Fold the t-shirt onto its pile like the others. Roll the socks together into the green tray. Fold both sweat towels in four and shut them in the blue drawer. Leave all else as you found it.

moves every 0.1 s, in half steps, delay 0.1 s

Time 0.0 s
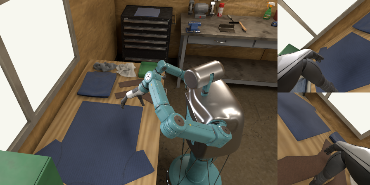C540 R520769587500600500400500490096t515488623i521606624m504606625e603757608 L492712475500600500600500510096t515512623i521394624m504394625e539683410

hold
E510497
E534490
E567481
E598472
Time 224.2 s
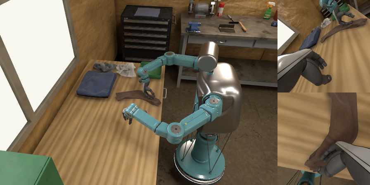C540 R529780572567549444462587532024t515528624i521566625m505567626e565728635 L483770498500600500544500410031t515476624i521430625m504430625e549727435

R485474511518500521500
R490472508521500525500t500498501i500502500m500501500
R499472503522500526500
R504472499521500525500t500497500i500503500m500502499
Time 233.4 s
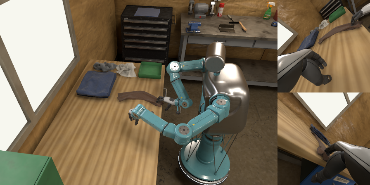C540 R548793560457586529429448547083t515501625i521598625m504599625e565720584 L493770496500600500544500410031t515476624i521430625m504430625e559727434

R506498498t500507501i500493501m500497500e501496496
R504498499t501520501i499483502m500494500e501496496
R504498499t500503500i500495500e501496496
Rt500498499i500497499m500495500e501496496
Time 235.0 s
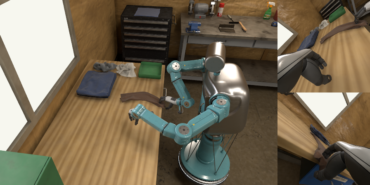C540 R551791559457586529429449547055t515514625i521583625m504583625e566717581 L493770496500600500544500410031t515476624i521430625m504430625e559727434

R504500499t500504500i500495500m500495500
R504500499i500495500m500495500
Rt500504500i500495500m500495500
Ri500495500m500495500
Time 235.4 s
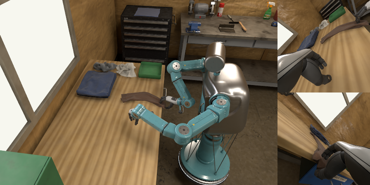C540 R552791559457586529428449547047t515517625i521579625m504580626e566716580 L493770496500600500544500410031t515476624i521430625m504430625e559727434

Rt500510498i500493499m500496499
R502502499t502524494i499483497m500490498
Rt503535488i499475494m500485496
Rt502524492i499480495m500488497
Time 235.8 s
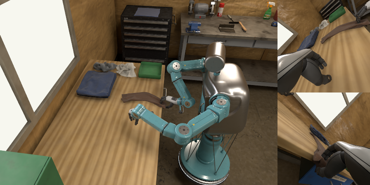C540 R552790559457586529429448547031t516529623i521573625m504576625e566716580 L493770496500600500544500410031t515476624i521430625m504430625e559727434

Rt500507499i500487497m500492499
Rt499491505i500494499m500498501
Rt498485507i500498501m500500502
Rt498482506i500502502m500502502
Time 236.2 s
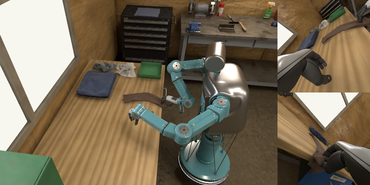C540 R552790559456585529429448547003t517547618i521564624m504565623e566715580 L493770496500600500544500410031t515476624i521430625m504430625e559727434

Rm500500502
Rt500493502i501500501
hold
Rm500499500
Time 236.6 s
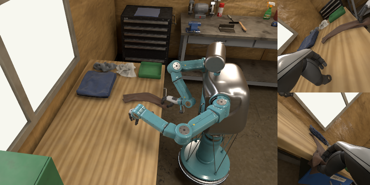C540 R552789559457585529429448547022t515529625i521566626m504567625e566715580 L493770496500600500544500410031t515476624i521430625m504430625e559727434

Rt500501500i500499500
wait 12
R494508502
R495506504
R493504504496500495500t500497500i500501500m500501500
R491500505496498495500m500501500e496494520
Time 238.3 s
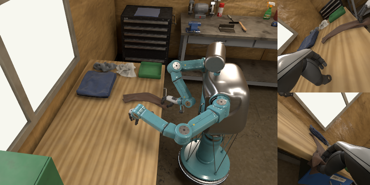C540 R552789559457586529429448547020t515530624i521565625m504566625e566715580 L493770496500600500544500410031t515476624i521430625m504430625e559727434

R491498505t500491500i500508500m500507501e496498520
Rt500497500i500503500m500502501e497502516
R496500501499500498500t500493500i500507500m500507501
Rt500493500i500507500m500507500
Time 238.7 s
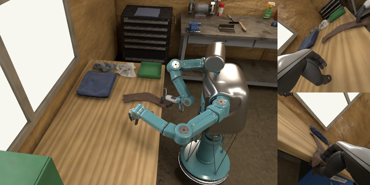C540 R551789559459587527427451547031t515524625i521570625m504570625e566715583 L493770496500600500544500410031t515476624i521430625m504430625e559727433

Ri500506500m500508500
R498500501m500503500
hold
Rt500498500i500501500m500501500
Rt500498500i500502500
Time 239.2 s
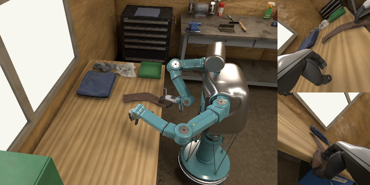C540 R551789559459587527427451548046t515517625i521577625m504578626e566715584 L493770496500600500544500410031t515476624i521430625m504430625e559727434

R499500503t500498500
hold
Rt500498500i500502500m500502500
R500502500t500497500i500503500m500503500
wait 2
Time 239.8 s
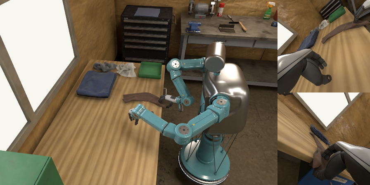C540 R550789560459587527427451548051t515514625i521580625m504580626e565714584 L493770496500600500544500410031t515476624i521430625m504430625e559727434

Rt500498500i500502500m500502500
R498500501t500497500i500503500m500503500
hold
R498502501
Rt500498500i500502500m500502500
Rt500496500i500503500m500503500
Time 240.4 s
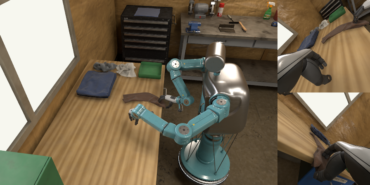C540 R550789560459587527427451548058t515511625i521583625m504584626e565715585 L493770496500600500544500410031t515476624i521430625m504430625e559727434

Ri500503500
hold
Rt500498500i500503500m500502500
R500502500t500496500i500504500m500504500
Rt500497500i500503500m500503500
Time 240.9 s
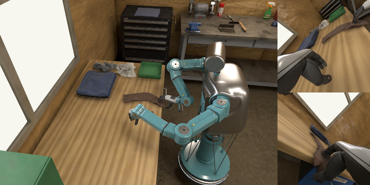C540 R550789560459587527427451548066t515506625i521587625m504587626e565715585 L493770496500600500544500410031t515476624i521430625m504430625e559727434

R500502500t500495500i500505500m500505500
R498502501m500504500
hold
Rt500497500i500502500m500502500
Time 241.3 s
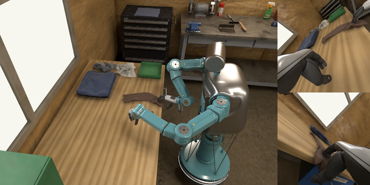C540 R550790560459587527427451547076t515502625i521593625m504592626e565715584 L493770496500600500544500410031t515476624i521430625m504430625e559727434

Rm500502500
R500502500
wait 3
Rt501501500i500499500
Rt501506501i500496501m500498500
Rt501500500i500499500m500500499
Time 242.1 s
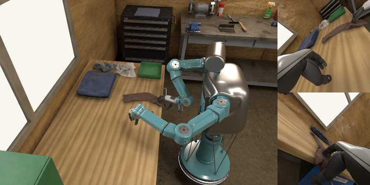C540 R550790560459587527427451548079t515499625i521593626m504594626e565715584 L493770496500600500544500410031t515476624i521430625m504430625e559727434

R498500501t500508501i500495501m500497500e498504507
R497500503t500499499i500501499e498508511
R497502503t500504500i500498500
R497502503t500514500i500491500m500494500
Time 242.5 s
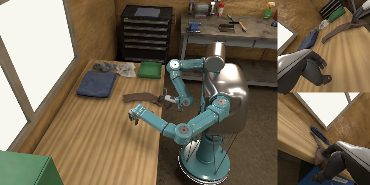C540 R549790560459587527427451547072t515504625i521590626m504591625e565716586 L493770496500600500544500410031t515476624i521430625m504430625e559727433

R496500501t500501500i500498500m500498500
R496500501t500507500i500495500m500496500
R496500501t500495499i500502499m500499500
hold
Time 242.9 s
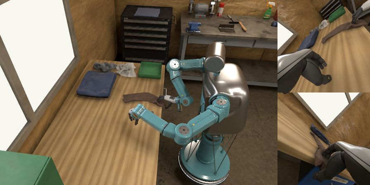C540 R549790561459587527427451548061t515511625i521585626m504587625e565716586 L493770496500600500544500410031t515476624i521430625m504430625e559727433

hold
Rt500499500i500499500
R499500503t500505500i500496500m500498500
Rt500502500i500497500
Rt500506500i500496500m500497500
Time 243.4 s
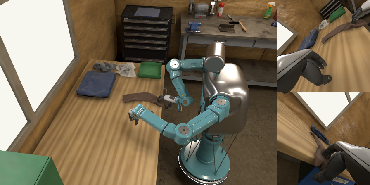C540 R549790561459587527427451548063t515508625i521585625m504587625e565716587 L493770496500600500544500410031t515476624i521430625m504430625e559727433

Rt500515499i500490500m500494499
Rt499500500i500499500m500499500
Rt500508499i500493499m500496499
Rt500496500i500502500m500498500
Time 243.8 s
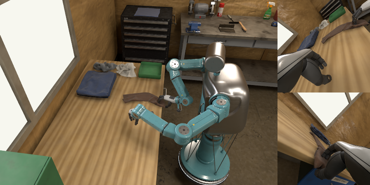C540 R548790561459587527427451548047t515518624i521578625m504582625e565716587 L493770496500600500544500410031t515476624i521430625m504430625e559727433

Rt500499500i500499500
Rt500502500i500498500
Rt501512499i500491500m500497500
Rt501518497i500488499m500495500
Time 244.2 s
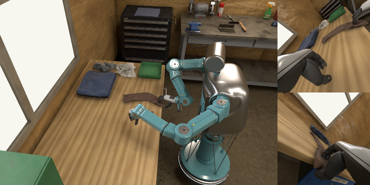C540 R548790561459587527427451548048t515516624i521578625m504580625e565716587 L493770496500600500544500410031t515476624i521430625m504430625e559727433

R500498500t501515497i500489498m500494499
Rt500507499i500492499m500495500
R500500500t500501501i500496500m500497500
R500500500t499496501i500499500
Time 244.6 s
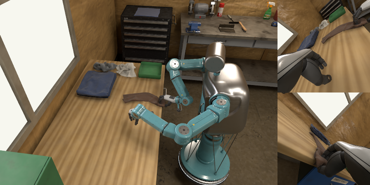C540 R548790561459587527427451547023t516533622i521568624m504574624e565716587 L493770496500600500544500410031t515476624i521430625m504430625e559727433

Rt499492501i500502500
R500500500t499490502i500504501m500499501
R502498499t500493502i500502501m500497501
Rt500497501i500501501
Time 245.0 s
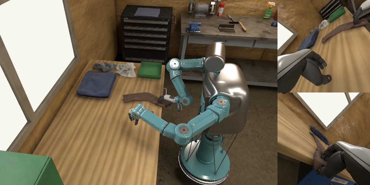C540 R549789561459587527427451547033t515524624i521571625m504573625e565715587 L493770496500600500544500410031t515476624i521430625m504430625e559727433

R500498500t500501500i500498500m500497500
R500498500t500506499i500497499m500498499
R502498499t501515497i500491498m500496498
R502496499t502523493i499486496m500493497
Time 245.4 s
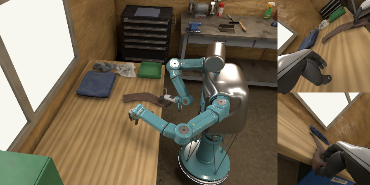C540 R549789561459587527427451547028t515526624i521569625m504570625e565715587 L493770496500600500544500410031t515476624i521430625m504430625e559727433

Rt503530488i499481493m500489496
R502498499t503525488i499482493m500490497
R502498499t503520490m500492498
R502498499t503521490i500483494m500493499
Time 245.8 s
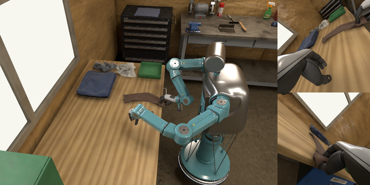C540 R549788561459587527427451548003t516543620i520559623m504561622e565715587 L493770496500600500544500410031t515476624i521430625m504430625e559727433

R502498499t503522489m501493498
R500496500t503522489i499482493m501492497e501494497
R500496500t502521490i498483493m500492497e501494497
R502498499t502520491i499483494m500493498e501494496
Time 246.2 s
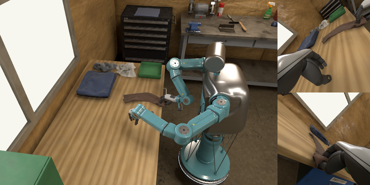C540 R549787561459587527427451548002t516543620i520559624m505560623e565714587 L493770496500600500544500410031t515476624i521430625m504430625e559727433

Rt503523489i501481493m500492498
R499498498t504526487i500478491m501491497
R500496500t503527485i499477490m500490496
R502496499t503528484m500489495
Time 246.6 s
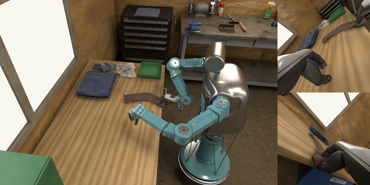C540 R550787560459587527427451547000t517543621i526557624m505559624e565714586 L493770496500600500544500410031t515476624i521430625m504430625e559727433

Rt503527485
Rt505526486m501490496
Rt506527486i499478490
R500498500t506528484i499477489m501489495
Rt506529484i499476489
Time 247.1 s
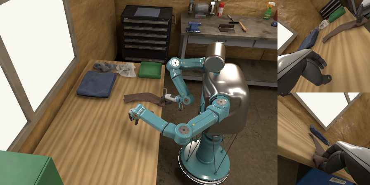C540 R550787560459587527427451547000t514544621i521557625m504558624e565713586 L493770496500600500544500410031t515476624i521430625m504430625e559727433

Rm501488495
hold
Rt506530483
Ri499476488
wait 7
R500496500497500499500
R498494501496500495500
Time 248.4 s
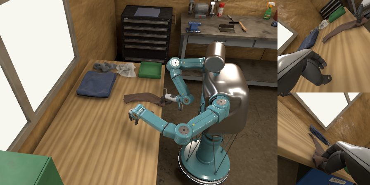C540 R550786560459587527427451548000t514544621i521557625m503557625e565713586 L493770496500600500544500410031t515476624i521430625m504430625e559727433

R496490501492502490500e497498539
R493486504490502484500e497502558
R490482508487502481500e499498566
R488480508487504479500e503478558
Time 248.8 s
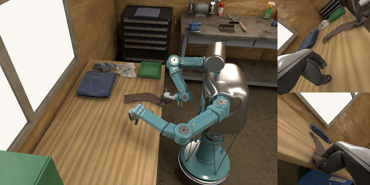C540 R549784561467592522424460551000t514544621i521557625m503557624e565713593 L493770496500600500544500410031t515476624i521430625m504430625e559727433

R488482508484504478500e507470552
R490482508484502478500
R491484510484502478500
R488486508484502478500
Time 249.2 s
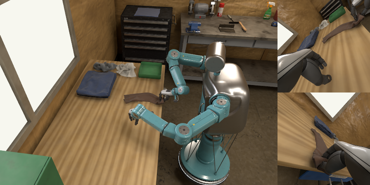C540 R548780562483598512420479556000t514544622i521557625m503557624e566708605 L493770496500600500544500410031t515476624i521430625m504430625e559727434

R486488509484502478500
R488488508484502478500
R489490510484502478500
R487490511484502478500
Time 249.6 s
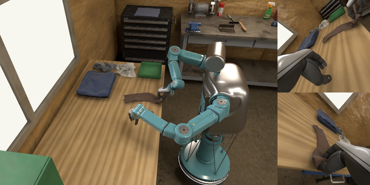C540 R546778564499600501419499559000t514544622i521557625m503557624e569706616 L493770496500600500544500410031t515476624i521430625m504430625e559727434

R486492509482502479500
R488492508482500479500
R489494510484500478500
R487496511484502478500
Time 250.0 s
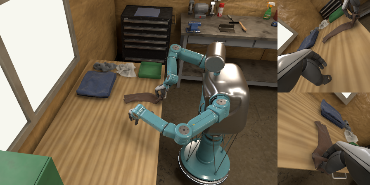C540 R544776565515598488421519558000t514544622i521557625m503557624e572707624 L493770496500600500544500410031t515476624i521430625m504430625e559727434

R488498508485502480500
R490498508488500483500
R494498506492500488500
R495500504496500493500
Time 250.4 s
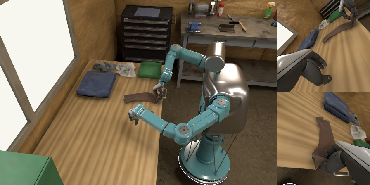C540 R542776566528594479425535556000t514544622i521557625m503557624e574709630 L493770496500600500544500410031t515476624i521430625m504430625e559727434

R498500501497500497500
hold
R500500500
hold
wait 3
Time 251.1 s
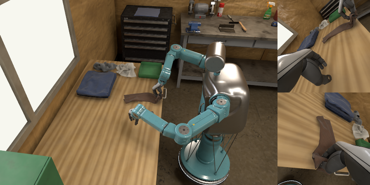C540 R542776567530593477426538555000t514544622i521557625m503557624e574710631 L493770496500600500544500410031t515476624i521430625m504430625e559727434

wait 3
R499500503499500498500
R497500503496500495500
R493500504492500490500
R492502507490500484500
R488504508487500481500
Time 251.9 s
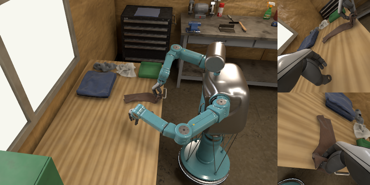C540 R541775567533591475427542554000t514544622i521557625m503557624e575711631 L493770496500600500544500410031t515476624i521430625m504430625e559727434

R486504509485502480500
R487506511482502479500
R487506511484500478500
R487508511484500478500
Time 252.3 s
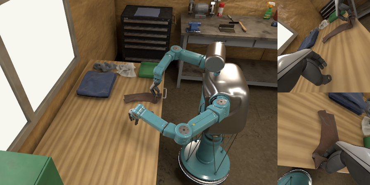C540 R539776569546582465435557550000t514544621i521557625m503557624e575715633 L493770496500600500544500410031t515476624i521430625m504430625e559727434

R486508509484500478500
R487508511484500478500
R487508511485500480500
R489512510483500481500
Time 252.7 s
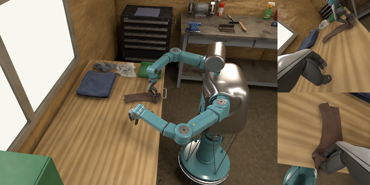C540 R537777570558569457445573542000t514544621i521557625m503557624e575719632 L493770496500600500544500410031t515476624i521430625m504430625e559727434

R488516508482500479500
R488516508485500480500
R490514508488500483500
R494510506492500490500
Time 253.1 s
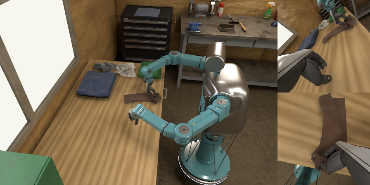C540 R534779572568553449457585532000t514544621i521557625m503557624e573725629 L493770496500600500544500410031t515476624i521430625m504430625e559727434

R497508503496500493500
hold
hold
hold
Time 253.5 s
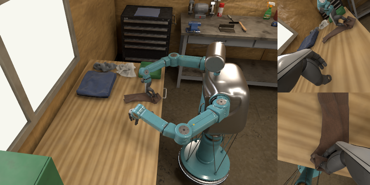C540 R534781573570547447463588529000t514544621i521557625m503557624e572727627 L493770496500600500544500410031t515476624i521430625m504430625e559727434

hold
hold
R495500504504500505500
R491500505506500511500
R493500504505500509500
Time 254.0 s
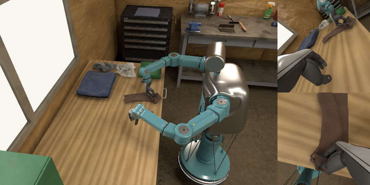C540 R533781573569550448460587530000t514544621i521557625m503557624e573727627 L493770496500600500544500410031t515476624i521430625m504430625e559727434

hold
hold
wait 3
R500500500501500502500
hold
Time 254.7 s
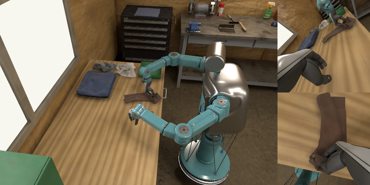C540 R532781574568553449458585532000t514544621i521557625m503557624e573726628 L493770496500600500544500410031t515476624i521430625m504430625e559727434

R500500500503500501500t505522490i499481492m501491496
R498500501503500501500t502505499i500493498m501498499
Rt501492502i500501500m501502500
R501500502501500504500t501490502i500502500m501502500
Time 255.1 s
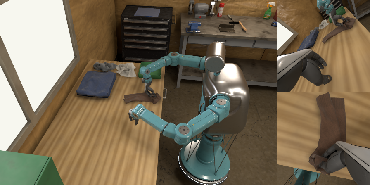C540 R532781574567554450457584533000t514543622i521557625m504558625e573726628 L493770496500600500544500410031t515476624i521430625m504430625e559727434

R501500502t501488502i500505500m500505500
R498498501503500503500m500503500
Ri500505500m500504500
R500500500503500503500i500502500
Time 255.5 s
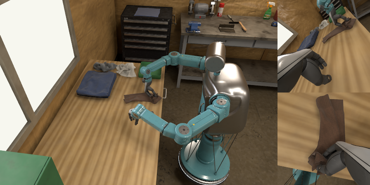C540 R532781574566557450455582534016t515531625i521562625m504562625e573725629 L493770496500600500544500410031t515476624i521430625m504430625e559727434

R501500502i500502500
hold
hold
hold
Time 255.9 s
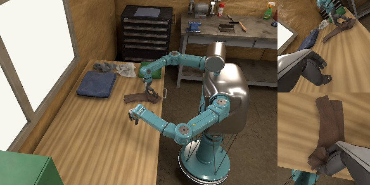C540 R532781574565558451454582535020t515530625i521564625m504564625e573725629 L493770496500600500544500410031t515476624i521430625m504430625e559727434

hold
R500500500501500504500
R498500501504500507500
R496498501508500512500
R495498504514500516500
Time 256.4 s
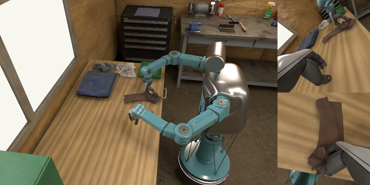C540 R532781574563561452451579537020t515530625i521564625m504564625e574724630 L493770496500600500544500410031t515476624i521430625m504430625e559727434

R495498504516500522500
R497500503519500525500e504472511
R496500501520500527500
R494500502520500529500
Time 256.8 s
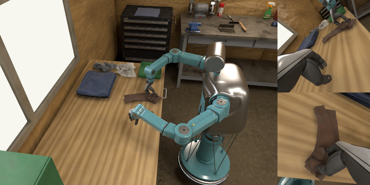C540 R530781575552576461439565546020t515530625i521564625m504564625e574720632 L493770497500600500544500410031t515476624i521430625m504430625e559727434

R495500504520500529500
R497500503520500527500
R498502501520500527500
R498502501522500526500
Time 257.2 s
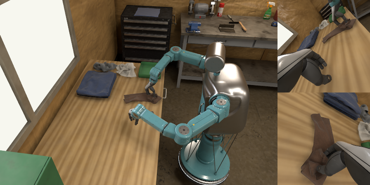C540 R528782577535590473428544554020t515530625i521564625m504564625e575716633 L493770496500600500544500410031t515476624i521430625m504430625e559727433

R499504503522500526500
R499504503522500526500
R498506501519500525500
R498506501519500525500
